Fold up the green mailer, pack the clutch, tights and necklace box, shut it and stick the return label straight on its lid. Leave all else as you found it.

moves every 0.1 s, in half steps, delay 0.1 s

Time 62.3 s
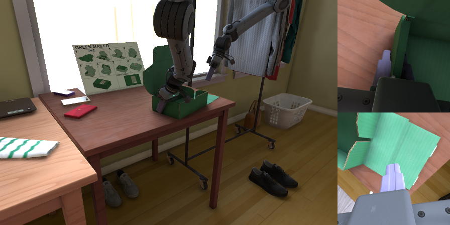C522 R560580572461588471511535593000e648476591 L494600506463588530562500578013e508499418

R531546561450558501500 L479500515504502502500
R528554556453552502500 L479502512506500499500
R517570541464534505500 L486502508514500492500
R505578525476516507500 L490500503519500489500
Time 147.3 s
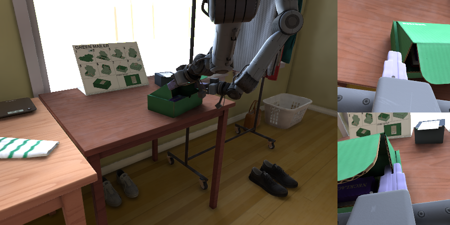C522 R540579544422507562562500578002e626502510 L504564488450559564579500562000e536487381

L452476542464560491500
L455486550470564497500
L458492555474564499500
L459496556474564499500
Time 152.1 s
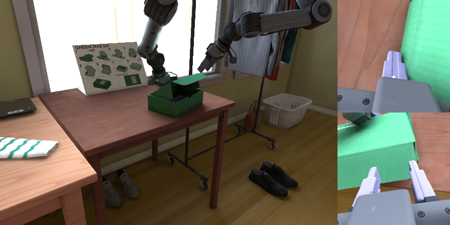C522 R543555523454582534562503578050e650494506 L500596547522594526578500437000e497490467

R478532466498500492500
R495544487
R499550503501500502500
R494550506502500503500
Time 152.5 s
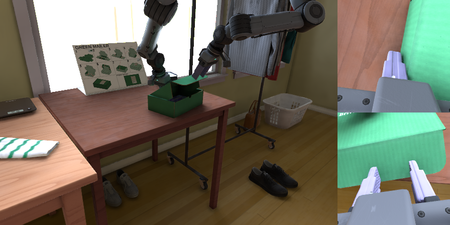C522 R538562515460586532562500578050e640495500 L500596547521594526578500438000e497490467

R486546513503500505500
R481542518505500504500
R472536523505500504500
R468530528506500506500
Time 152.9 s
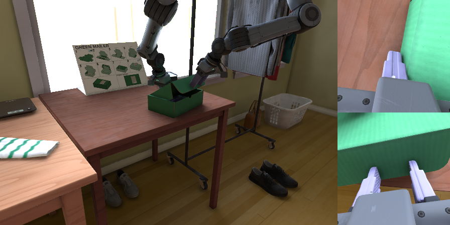C522 R535572518458584534562500578050e638497503 L500596547521594526578500438000e497490467

R477518520
R490504511501500502500
R496498505
hold
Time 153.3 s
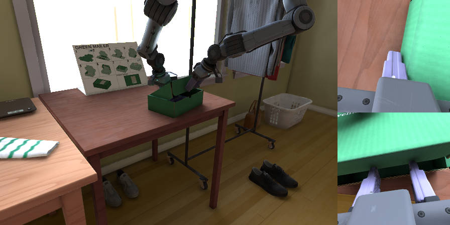C522 R531576521455582535562500578050e634499505 L500596547521594526578500438000e497490467

R497500502
R495506503 L502506499
R492514507 L503510498
R496516505 L503514498
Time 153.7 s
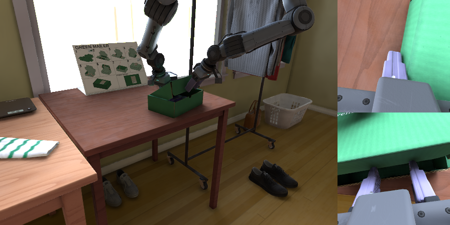C522 R531577521456582535562500578050e634499505 L500596547522594526578499438000e497490467

R502514499 L503518498
R506512494 L503522498
R506508494 L503522498
R507502496 L503522498
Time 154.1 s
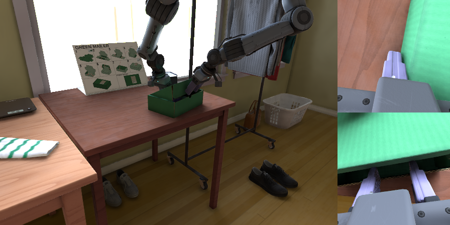C522 R532581521456582536562500578050e633500506 L500598547522594525578499437000e498489470

R507500496 L503522498
R505498497 L503520498
R505498497 L503518498
L503518498
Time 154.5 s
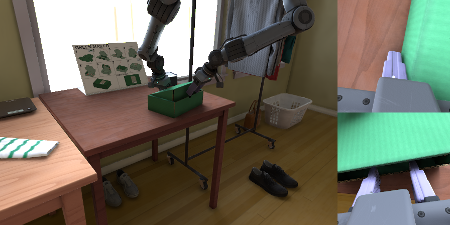C522 R533581520455582535562500578050e634499505 L500600547522594525578498438000e500489472

hold
hold
hold
R515482486500500500500
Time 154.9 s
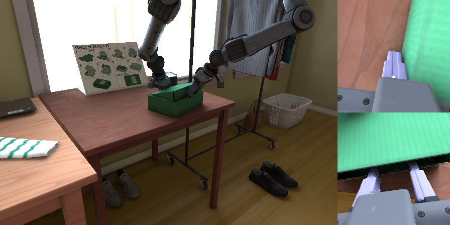C522 R533581519456582535562500578050e635499505 L500600547522595524578498438000e500488473

R530466476498500497500e528490493
R524448481491500489500
R506436499484500481500
R483448515481502476500
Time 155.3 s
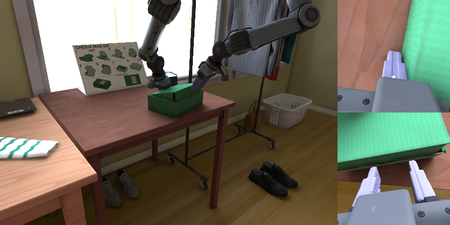C522 R537573516460586531562500578050e639497504 L500601547522595524578498438000e500489473

R465474527481500476500
R449496536482500478500e407524515
R450512538484500481500e410528541
R470530524490500487500e446516531
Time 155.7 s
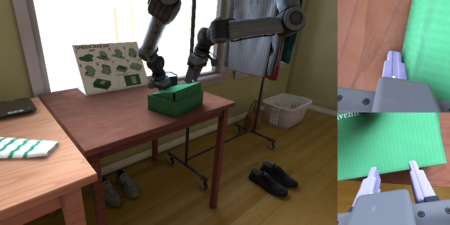C522 R529568523476595519562500578050e625500503 L500601547522595524578498438000e500489473

R498546504e485502506
R509554492 L503508498
R511552491 L503504498
R508546493 L503498498
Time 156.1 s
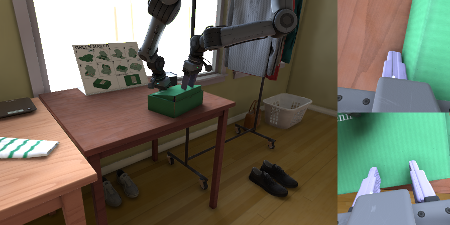C522 R527578524480596516562500578050e618502506 L500601547521594525578499438000e500489472

R505538497499500498500e501502506 L502494499
R502520499e502504511
hold
R502504499 L501500502
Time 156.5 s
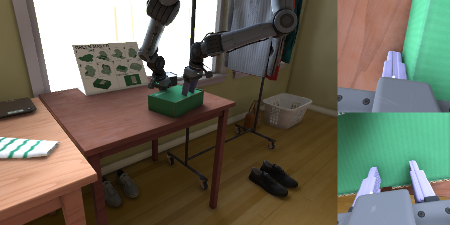C522 R528584524480597516562500578050e619502506 L500600547521594526578500438000e499490470

hold
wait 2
R503484501 L495462503
R509466504499500503480 L492424507
R521460513498500508500 L490404499
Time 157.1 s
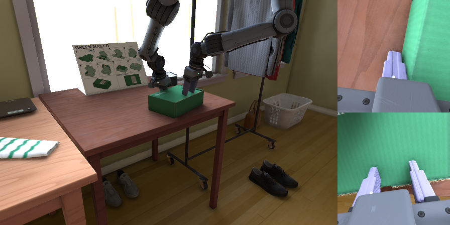C522 R529583524480597516562500578050e619502506 L501597548521594527578500438000e498490467

R544466523498502513500 L500402488e458492448
R559472530497502515500 L509412460496500498500
R562476531497500518500 L512426433494502497500
R562478531497500518500 L512440414494502497500
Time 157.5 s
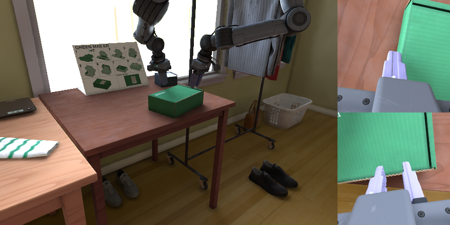C522 R537575528472595514563507578030e634499506 L500576544521594526578500438000e489489454

R560476532497502518500 L515446406494502497500
R561476534497502518500 L515448403494502497500
R558478531497502518500 L513454411494502497500e476482431
R536486518 L509472444e480484461
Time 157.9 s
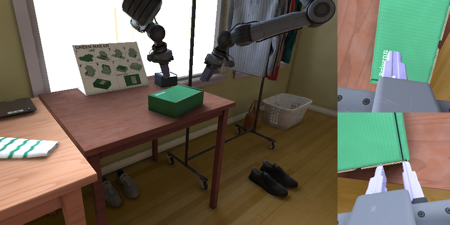C522 R550570535460591512562517577030e653490503 L503563525523595522577496437000e484488436

hold
L501500497
hold
L505500493499500498500
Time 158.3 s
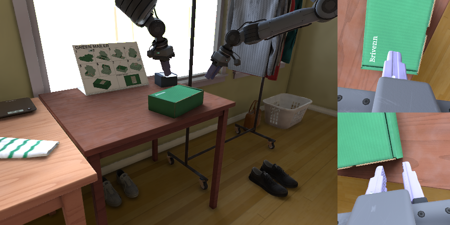C522 R555568538456589512561521576030e659487503 L504560518524595520577494437000e482486431

L522490459499496498500e487482461
L544482421500492500500e489476421
L554478399500490500500
L560478400499488498500
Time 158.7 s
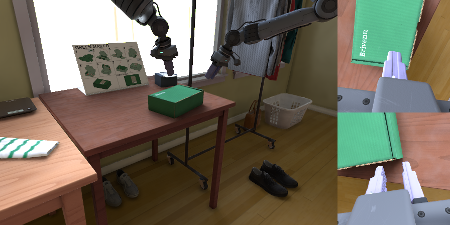C522 R555568538455589512561521576030e659487503 L509557509523595521579494439000e480483422

L557476404500488500500
R500500500 L552478410500490500500
L531488442
L511496482
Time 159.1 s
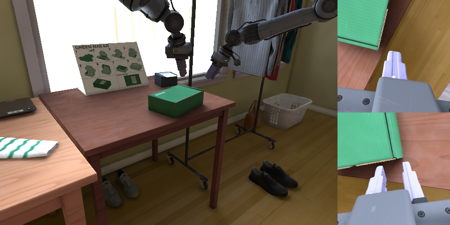C522 R555568537456589512561521576030e659487503 L521552487522595522584494446000e483478401

hold
hold
hold
hold
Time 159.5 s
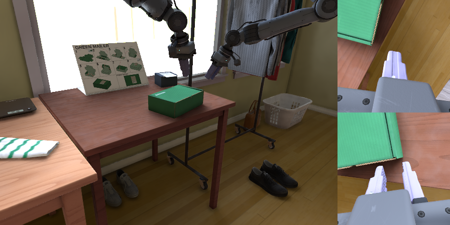C522 R555568537456589512561521576030e659487503 L523552485522595523584493446000e484477399

B504499498
B516497492
B531494484
B544492477
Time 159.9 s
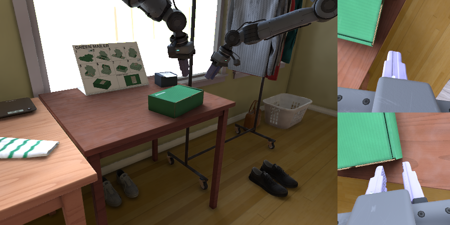C522 R554568539456589512562521576030e657487504 L521552487522595522584493446000e481477402

B550490473
B550490474
B543492478
B530494484
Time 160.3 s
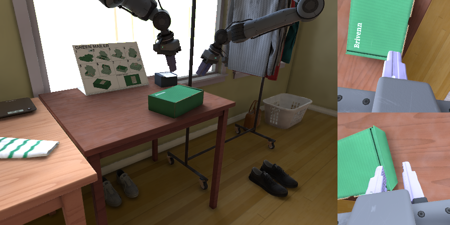C522 R545568558457589516568521571030e646487514 L508552509524595521579494439000e462477426

B514497492
hold
hold
hold
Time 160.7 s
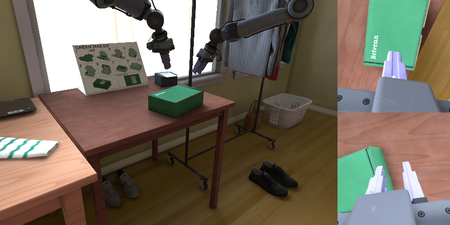C522 R542568566457589517570521569030e641487519 L504552517524595520577493437000e455477436

hold
hold
hold
R500508500e500508500 L500508500e500508500
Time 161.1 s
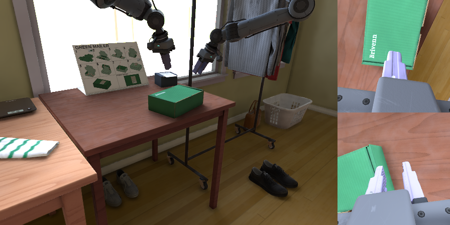C522 R542568565457589517570521569030e641487519 L504552517524595520577493437000e456477436

R500522500e500522500 L500522500e500522500
R500534500e500536500 L500534500e500536500
R500536500e500538500 L500536500e500538500
R500526500e500528500 L500526500e500528500
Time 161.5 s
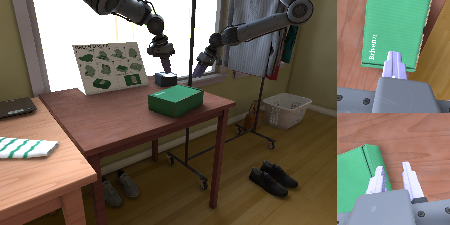C522 R542574565457589517570521569030e641491519 L504558517524595520577493437000e456481436

L500512500e500512500
R500502500 L500502500
hold
hold
R498502504504498500500
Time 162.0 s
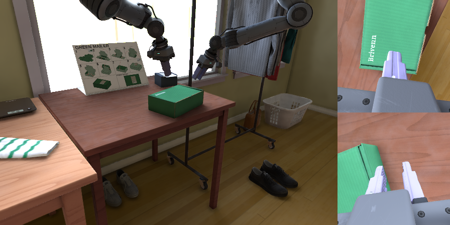C522 R542576565457589517570521569030e641495519 L504560517524595520577493437000e455485436

R488508528530482499500
R477512553557468499500
R473512564571462498500
R474512562572460497500
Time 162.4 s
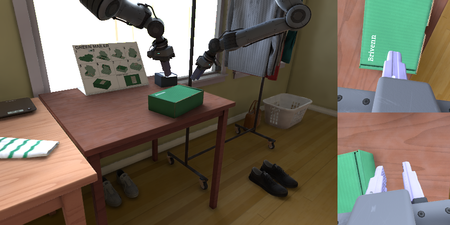C522 R539577571455584530560504580030e641497524 L504560517524595520577493437000e456485436

R471512561573458499500
R471510561572460500500
R471508558571460498500
R469508555571460498500
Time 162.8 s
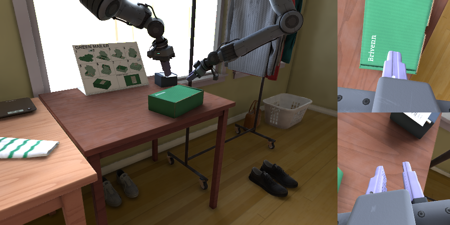C522 R533580585442560555534457583030e639502535 L504560517524595520577493437000e456485436

R469508555572460500500
R468508553572460500500
R469508550571460498500
R470510548571460498500
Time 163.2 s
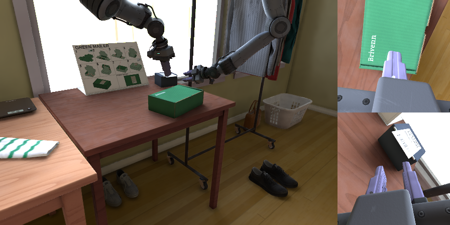C522 R527582597424529559511417555030e632508549 L504560517524595520577493437000e456485436

R471512545571458498500
R473510541566462498500
R484506528541476499500
hold
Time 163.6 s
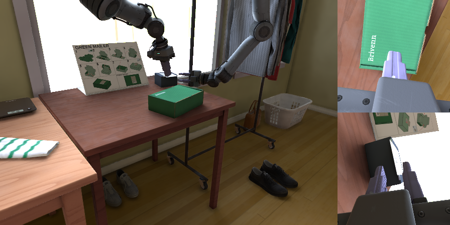C522 R520584607409502541500400506030e618512564 L504560517524595520577493437000e456485436

hold
hold
R480500509
R461500516
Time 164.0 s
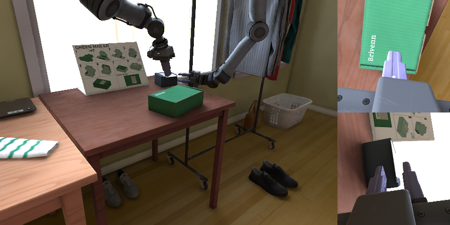C522 R520585608407500538500400500030e616512566 L504560517524595520577493437000e456485436

R451500519
R456500516500500500495
R464500514
R474500511500500500495
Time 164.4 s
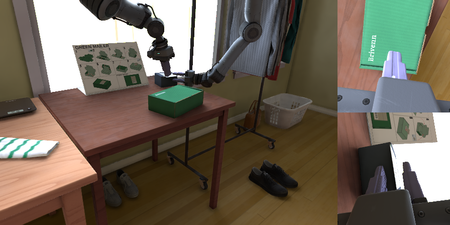C522 R510584612408500538500400500030e607513568 L504560517524595520577493437000e456485436

R485500506
hold
R500500500500500500495
hold
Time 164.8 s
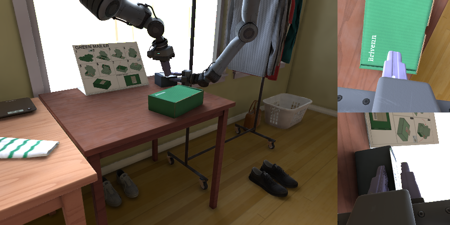C522 R507585613408500538500400500025e604513568 L504560517524595520577493437000e456485436

R500500500500500500495
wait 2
R500500500500500500495
hold
R500500500500500500495
hold
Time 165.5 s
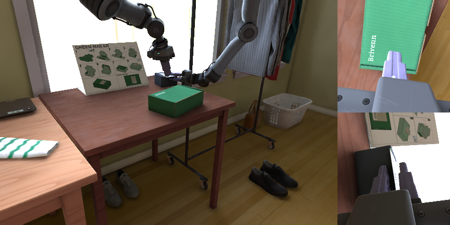C522 R507585613408500538500400500020e604513568 L504560517524595520577493437000e456485436

hold
R500500500500500500495
hold
hold
hold
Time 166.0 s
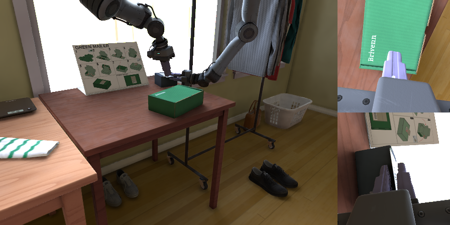C522 R507585613408500538500400500015e604513568 L504560517524595520577493437000e456485436

R500500500500500500497
R500500500500500500497
R500500500500500500497
hold
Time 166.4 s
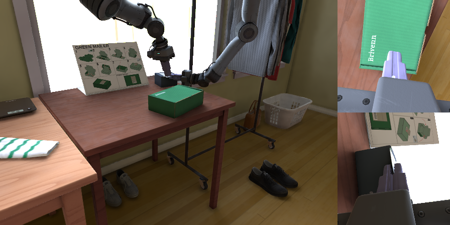C522 R507585613408500538500400500005e604513568 L504560517524595520577493437000e456485436

hold
hold
R500500500500500500504
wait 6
R503478494
R508454486
R511444480
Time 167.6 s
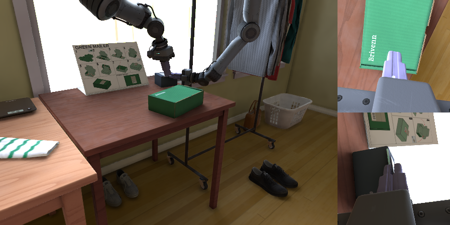C522 R507581613408500538500400500004e606513569 L504560517524595520577493437000e456485436

R513448479500500500500
R509446483
R507450484
R506470490
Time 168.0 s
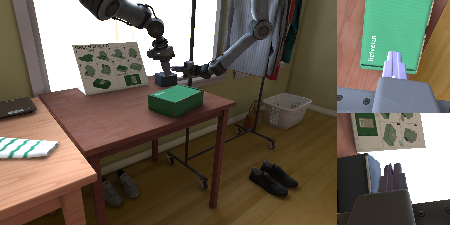C522 R509570608408501538499400500003e621510571 L504560517524595520577493437000e456485435

hold
hold
R500500500
R501500495
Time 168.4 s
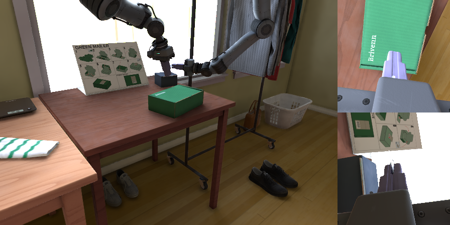C522 R510567607408500538500400500003e624508572 L504560517524595520577493437000e456485436

R507500461500494500500
R513502423500488500500
R519504406500486500500
R519504406500486500500
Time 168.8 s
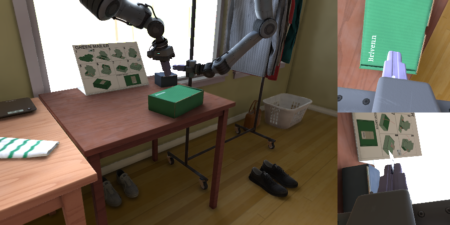C522 R512567596406500533499400500003e627508571 L504560517524595520577493437000e456485436

R517502407500486500500
R517502407500486500500
R517502407500486500500
R517502407501486502500
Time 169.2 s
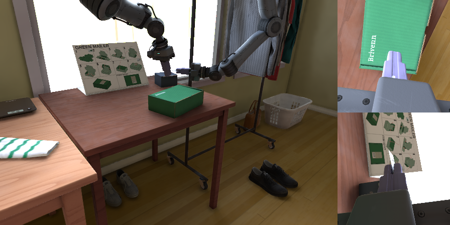C522 R516568576403501523499400500003e632507567 L504560517524595520577493437000e456485436

R519504406500484500500
R518504404500484500504
R518502408500486500500
R517502407498486501500
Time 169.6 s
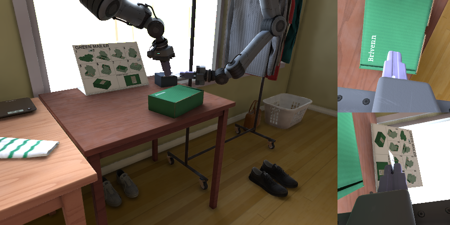C522 R520569555401501512499400500003e635506563 L504560517524595520577493437000e456485436

R517502407500486500500
R518502408500486500500
R519502406500486500500
R518504411500486500500
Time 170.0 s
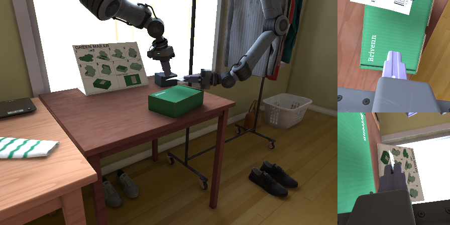C522 R524569534400500501500400500003e636506559 L504560517524595520577493437000e456485436

R510502446
R503500485500496500500
hold
hold
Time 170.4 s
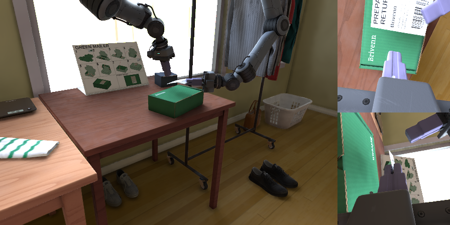C522 R526569524400500496500400500003e635506556 L504560517524595520577493437000e456485436

R502514499491500489500 L514516515
R502530496482500478500 L526532533
R506534499479498473500 L533538541
R505534497478498471500 L528540537
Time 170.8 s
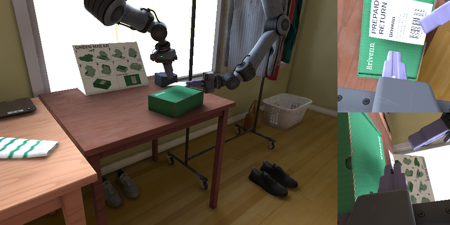C522 R526573524401511495489401509003e636506556 L508564521525595520577493437000e458489439

R502528496479498473500 L528542532
R502524496479498473500 L526544533
R502520499479500473500 L526544533
R498516501482500473500 L524544530
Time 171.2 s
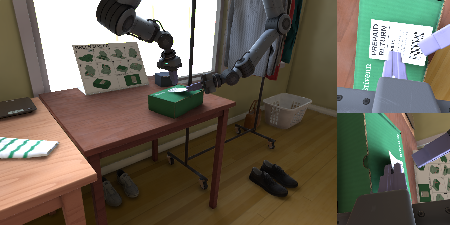C522 R527579523405530491469408524001e638505559 L514574529524595520577493437000e464496446

R500508500488500484490 L513536518
R500502500 L503528505
L499526498
L500524500
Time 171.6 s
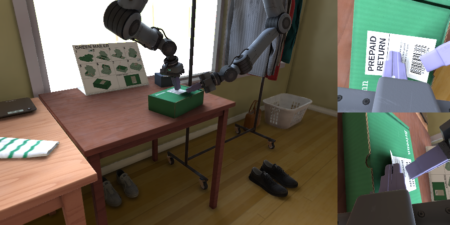C522 R527581524408539489460414530000e640504561 L516582532524595520577493437000e467500450

L498514501
hold
hold
hold
hold
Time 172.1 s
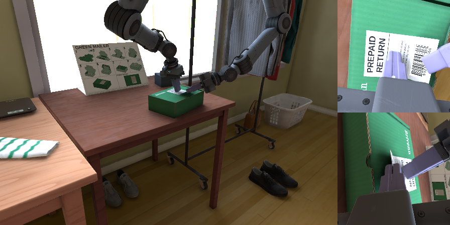C522 R527581524409539489460414530000e639504561 L516583532524595520577493437000e468500450

R500498500498500501512
hold
hold
hold
hold
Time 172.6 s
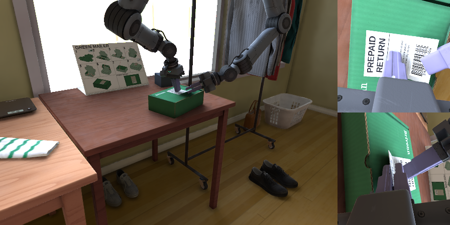C522 R526580524408538489460413530011e640504561 L516583532524595520577493437000e468500450

hold
hold
hold
hold
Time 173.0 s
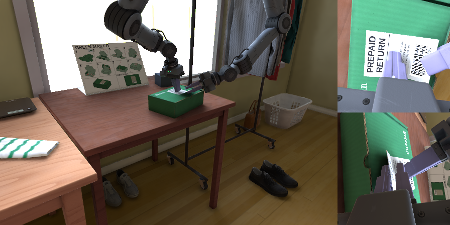C522 R526580524408538489461413530012e640504561 L516583532524595520577493437000e468500450

hold
R513498499
R533490501
R547482505
R548478507
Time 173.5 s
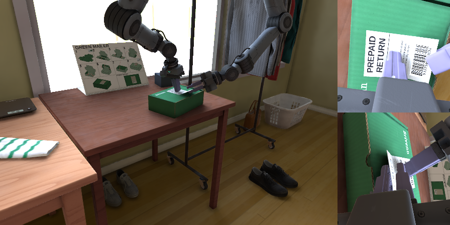C522 R529579524408538489460414531012e642502562 L516583532524595520577493437000e468500450

R546478508 L495504503
R546480508 L487492510
R543482507 L476486519
R541482506 L470490524
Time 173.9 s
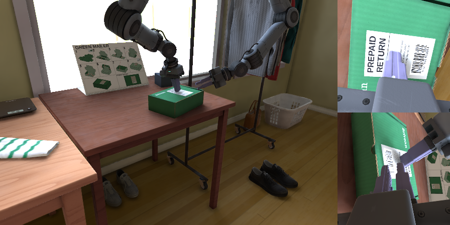C522 R540575525409539488459414531012e650497566 L515582533524595519577493437000e468500451

R544482504 L478502518
R545482506 L487512510
R545482506 L494514506
R542484505 L498510501
